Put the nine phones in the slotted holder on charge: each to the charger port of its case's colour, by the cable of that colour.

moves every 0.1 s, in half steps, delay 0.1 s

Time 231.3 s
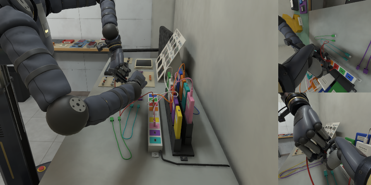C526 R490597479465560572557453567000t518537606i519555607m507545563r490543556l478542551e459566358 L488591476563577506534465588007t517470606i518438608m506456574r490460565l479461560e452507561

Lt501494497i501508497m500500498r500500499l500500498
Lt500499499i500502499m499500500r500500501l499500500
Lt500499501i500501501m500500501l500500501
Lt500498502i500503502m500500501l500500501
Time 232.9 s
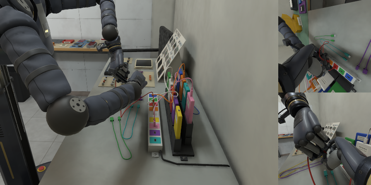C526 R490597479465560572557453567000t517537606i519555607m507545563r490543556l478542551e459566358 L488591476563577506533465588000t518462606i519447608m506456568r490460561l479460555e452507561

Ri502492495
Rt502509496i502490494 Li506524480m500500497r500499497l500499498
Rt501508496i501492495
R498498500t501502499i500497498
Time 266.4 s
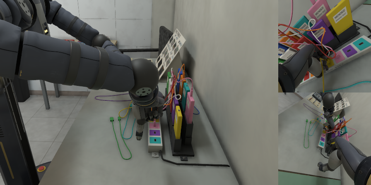C526 R503587375500600500521500598044t515506620i515587621m507544574r490541566l479539559e434512322 L518617441506600498400506502000t518462606i519447608m507455563r490458556l478458551e454560515

hold
hold
hold
hold
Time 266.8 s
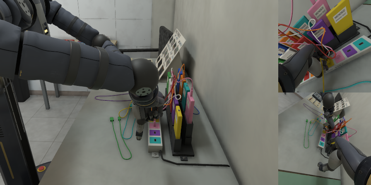C526 R503587375500600500521500598044t515506620i515587621m507544574r490541566l479539559e434512322 L518617441506600498400506502000t518462606i519447608m507455563r490458556l478458551e454560515

hold
hold
hold
hold
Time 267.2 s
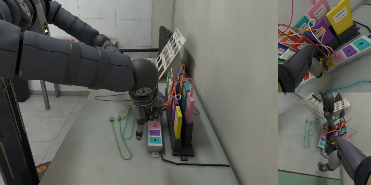C526 R503587375500600500521500598044t515506620i515587621m507544574r490541566l479539559e434512322 L518617441506600498400506502000t518462606i519447608m507455563r490458556l478458551e454560515

hold
hold
hold
hold
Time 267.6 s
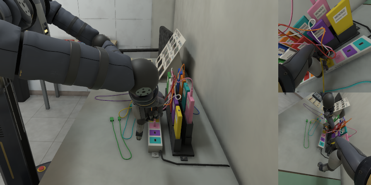C526 R503587375500600500521500598044t515506620i515587621m507544574r490541566l479539559e434512322 L518617441506600498400506502000t518462606i519447608m507455563r490458556l478458551e454560515

hold
hold
hold
hold
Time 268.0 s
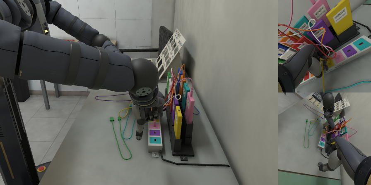C526 R503587375500600500521500598044t515506620i515587621m507544574r490541566l479539559e434512322 L518617441506600498400506502000t518462606i519447608m507455563r490458556l478458551e454560515

R504502501i500500499 Lr500499500
R503500515502510499500t500506493i501491487 L496522499t503478486i505520485m500500501r500500501
R501496531505520497500t501512486i501488487 L496520499t501490494i502508493m500501505r500501502l500501501
R498494545507534497500t501511488i501490491 Lt500502500i499495499m500499507r500502505l501502505
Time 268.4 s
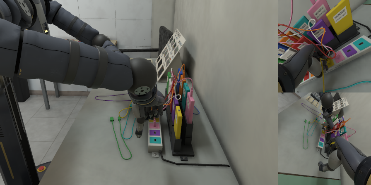C526 R503586379501600501528499596032t515513613i516578610m507544574r490541566l479539559e433510322 L517617441506600498400506502000t518462605i519447607m507456564r490458557l478459551e454560515

R496492550507544496500t501509493i501491498 L498518500t500507501i499491500m500501509r500502508l501502507
R495492546507544496500t501508498i501494499 L498512500t500508503i498491502r500501507l501501506e502498499
R497494538507540496500t501509499i501494499 Lt500509504i498491503r500500505
R498496536507540496500t500503500i500498499 L500504502m499500502r500500504l500500502
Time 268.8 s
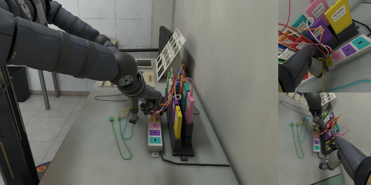C526 R502584388505600505555493583016t517525606i517569607m507544574r490541566l479539559e432504322 L517619440505600498400505502007t517468606i518437608m507457573r490460565l479461559e455560515

R497496532507536496500t500496500i500498500 L501494502t500501500
R495498530507530496500t501500500i500498500 L501488504t500498500
R496500526507528496500 L501488504
R496500524505528497500t500504500 L501488502t500499500i500501500
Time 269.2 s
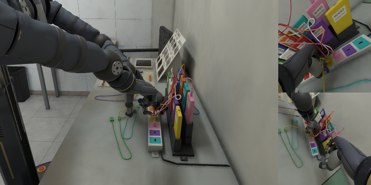C526 R502584395510599509573487568014t517526607i517566607m507544574r490541566l479539559e432503322 L517617441505600499400505502009t517469607i517434608m506456574r490460567l479461560e455559516

R500500525505534497500t500504499i501495499 L499480504i500502500
R503500531507542496500t501510496i502489496m500500497r500500497l500500498 L494470507r500500499
R507502539510548494500t500503499i500497499m499500500r499500500l501500500 L491462510i500502500
R520502546510554492500t500498501i499505502r500500501l500500501 L486452515
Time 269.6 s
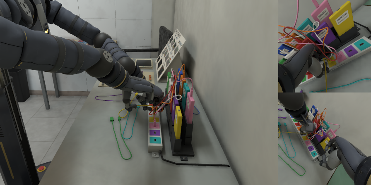C526 R502584401515598510588482544003t518533604i519559605m506544572r490540564l479539558e434512322 L516611442505600498400505502008t517468607i517436608m506456574r490460567l479461560e456558518

R527504550510558492500i499507503m500500502 L479448526500502500500e507480541
R519508558510560492500 L468458550500512502500e499478572
R501510566510558492500 L459470577501526502500i500501499
R479510563508550494500 L452474598503538505500
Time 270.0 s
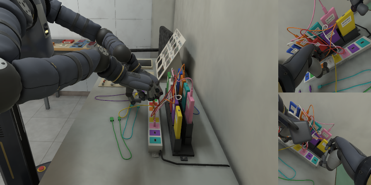C526 R506585413525596510597475502011t518529606i518566608m506544574r490541566l478539560e445541331 L510602452505600498401505511007t517468607i518437608m506456574r490460567l479461560e455554533

R463510551505538495500 L452476608503548507500
R467510535503528497500 L458484616503550507500i500501500e447452636
R476508523502518499500 L470496620503546505500e438448625
R489506512 L482510627501532504500e429456609
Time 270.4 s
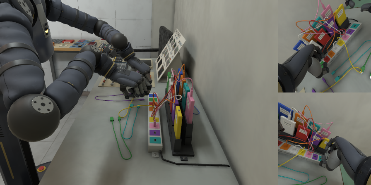C526 R500587422529595508594473480011t518529606i518566608m506544574r490541566l478539560e449559343 L501598476501600500410501544007t517468607i518437608m506457574r490460567l479461560e444545560

R497504503500502502500 L490520631499516504500e423468591
R500502500 L493528634500506502500e422474576
L493534626e426480561
L494546603e441494540
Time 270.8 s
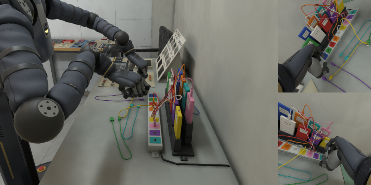C526 R500587422529596507594473479011t518529606i518566608m506544574r490541566l478539560e450560344 L499604504500600500414500550007t517468607i518437608m506457574r490460567l479461560e428539577

L495556575e460504521
L498556545e480510508
L499546522e492512500
L498530508
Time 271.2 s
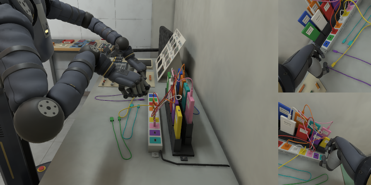C526 R500587422529596507594473479011t518529606i518566608m506544574r490541566l478539560e450560344 L499615515499600500414500550007t517469607i518437608m506457574r490460567l479461560e423541580

L497516503
L498508501
hold
hold
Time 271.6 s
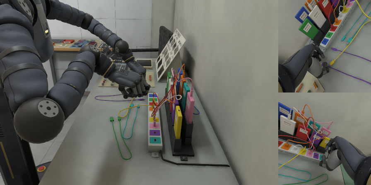C526 R500587422529596507594473479011t518529606i518566608m506544574r490541566l478539560e450560344 L498617516499600500414500550007t517469607i518437608m506457574r490460567l479461560e422542580

L500502500500498500500
L500512502500488500500
L497526503500476500500
L497542505500466498500
L497552505500462498500
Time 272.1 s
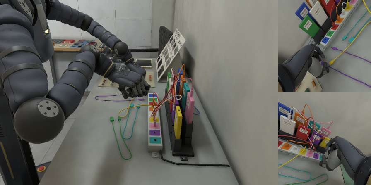C526 R500587422529596507594473479011t518529606i518566608m506544574r490541566l478539560e450560344 L498621516499600500408500540007t517469607i518437608m506457574r490460567l479461560e420547578

L497548503500474500500
L498538501
L500526502
L500518500
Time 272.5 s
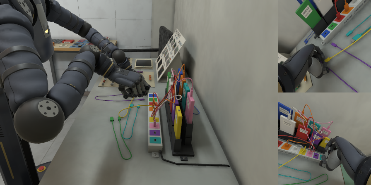C526 R500587422529596507594473479011t518529606i518566608m506544574r490541566l478539560e450560344 L498630517500600500403500525007t517469607i518437608m506457574r490460567l479461560e419554575

L500510500
hold
hold
Lt501499500
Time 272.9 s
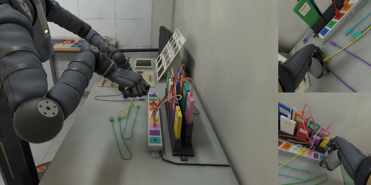C526 R500587422529596507594473479011t518529606i518566608m506544574r490541566l478539560e450560344 L498631517500600500403500525007t517469606i518438608m506457574r490460567l479461560e419554575

Rt500498500i500501500 Lt501496500i501504500
L498504500t500495500
Li500505500
Li500505500
Lt501499499i500503499r500500499
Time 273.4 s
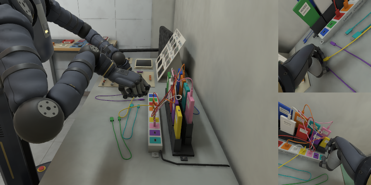C526 R500587422529596507594473479013t518527606i518566608m506544574r490541566l478539560e450560344 L498631517500600500403500526002t517466607i518441608m506456574r490460567l479461560e419554575

Lt502491495i502509495m500500497r500500497l500500498
Lt502484490i503515490
Lt502482490i503517490m500500497r500500497l501500497
R500498502 Lm501500497r500500497
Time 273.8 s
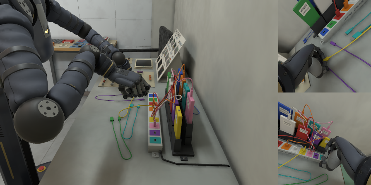C526 R500587422529596507594473479013t518527606i518567608m506544574r490541566l478539560e450560344 L498631517500600500403500525001t518465606i519442607m506456571r490460564l479461558e419554575

R503496513497494497500 L498496500m501500497r500500497l501499497
R506492528495488495500 L498488500t502482489m500500497r500500497
R512488544491480494500 L500478500i503518489m500500497r500500497l500500498
R518486554490474491500 L500468500i503518488m500500497r500500497l500500498
